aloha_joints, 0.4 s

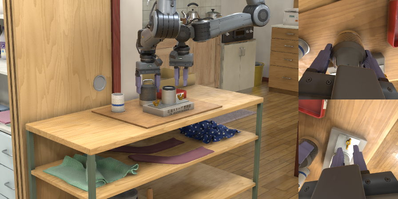R joints -8 14 -68 101 23 -85 107, 160 13 115, 0 -1 -100, -88 -48 0, 24. L joints -10 11 -33 93 -17 -78 24, 282 87 77, 0 0 -100, -45 -89 0, 73. Torso joints 681. Base. Camera -1145 1604 547, 66 -71 -24, -73 -68 0
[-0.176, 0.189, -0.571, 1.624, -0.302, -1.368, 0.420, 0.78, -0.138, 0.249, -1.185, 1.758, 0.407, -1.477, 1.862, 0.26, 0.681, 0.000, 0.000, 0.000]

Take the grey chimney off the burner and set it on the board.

[-0.166, 0.191, -0.582, 1.593, -0.293, -1.344, 0.421, 0.67, -0.166, 0.225, -1.150, 1.697, 0.394, -1.413, 1.844, 0.26, 0.681, 0.000, 0.000, 0.000]
